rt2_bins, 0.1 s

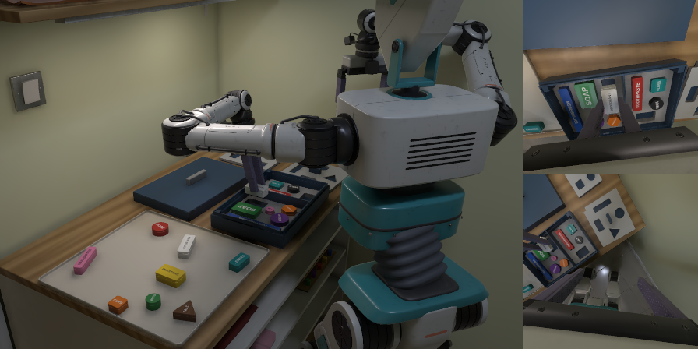R 367 -61 1094, 0 0 -100, 0 -100 0, 128. L 394 250 883, -19 -18 -97, 68 -73 0, 33. Base. Camera -824 678 1523, 85 -31 -42, -33 -94 2

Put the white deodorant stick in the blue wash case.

0 128 128 128 128 128 128 0 127 128 122 127 126 128 200 128 128 128
